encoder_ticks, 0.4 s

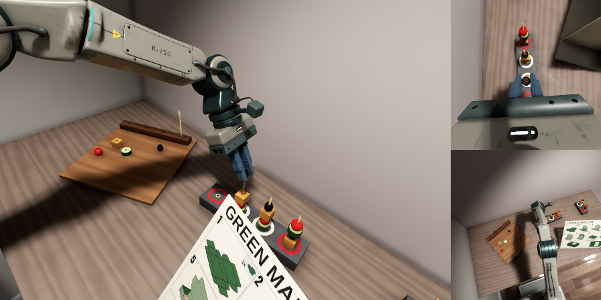R joints 10 55 -4 60 -30 60 -92, 723 -243 160, 4 -50 -87, -100 -8 0, 17. Torso joints 585. Base. Camera 363 -480 547, 61 51 -61, 68 -72 8
2157,2671,2004,2727,1709,2732,999,17,585,0,0,2048

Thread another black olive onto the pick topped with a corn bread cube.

2158,2685,2002,2731,1706,2714,1008,15,585,0,0,2048
